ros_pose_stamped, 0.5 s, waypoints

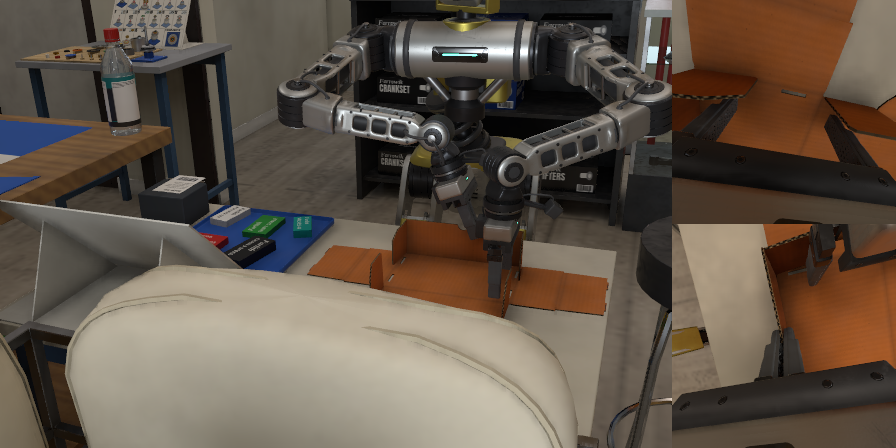R 358 81 65, 3 38 -93, 100 -4 1, 2. L 470 147 31, 0 0 -100, 100 -4 0, 108. Base. Camera 1684 283 640, -87 -32 -38, -33 94 -4
right_pose: {position: {x: 0.3578, y: 0.0808, z: 0.0648}, orientation: {x: -0.705, y: -0.682, z: -0.143, w: 0.129}}
right_gripper: {position: 0.0024}
left_pose: {position: {x: 0.4703, y: 0.1471, z: 0.0308}, orientation: {x: -0.721, y: -0.693, z: -0.001, w: 0.001}}
left_gripper: {position: 0.1078}
base: {forward: 0.0000, left: 0.0000, turn_left: 0.000}

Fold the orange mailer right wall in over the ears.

right_pose: {position: {x: 0.3574, y: 0.0809, z: 0.0528}, orientation: {x: -0.707, y: -0.681, z: -0.139, w: 0.132}}
right_gripper: {position: 0.0004}
left_pose: {position: {x: 0.5404, y: 0.1582, z: 0.0463}, orientation: {x: -0.718, y: -0.696, z: -0.002, w: 0.002}}
base: {forward: 0.0001, left: 0.0001, turn_left: 0.000}
